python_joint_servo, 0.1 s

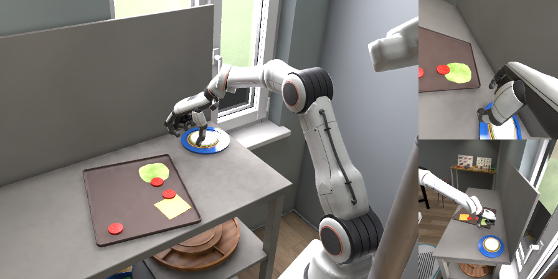R joints 23 35 79 27 54 -85, 755 -159 87, 2 3 -100, 91 42 3, 40, tips 22 20 175, 23 100 158, 9 62 105, -14 58 93, -30 55 85. Torso joints 475. Camera -138 759 907, 55 -64 -54, -75 -66 2
arm.servo_j([0.399, 0.605, 1.382, 0.469, 0.942, -1.490])
arm.gripper.move(0.040)
arm.move_thumb(0.022, 0.020, 0.175)
arm.move_index(0.023, 0.100, 0.158)
arm.move_middle(0.009, 0.062, 0.105)
arm.move_ring(-0.014, 0.058, 0.093)
arm.move_little(-0.030, 0.055, 0.085)
torso.move(0.475)

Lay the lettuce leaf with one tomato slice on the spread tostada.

arm.servo_j([0.355, 0.545, 1.486, 0.515, 0.840, -1.435])
arm.gripper.move(0.027)
arm.move_thumb(0.023, 0.030, 0.158)
arm.move_index(0.024, 0.090, 0.157)
arm.move_middle(0.009, 0.062, 0.106)
arm.move_ring(-0.014, 0.058, 0.094)
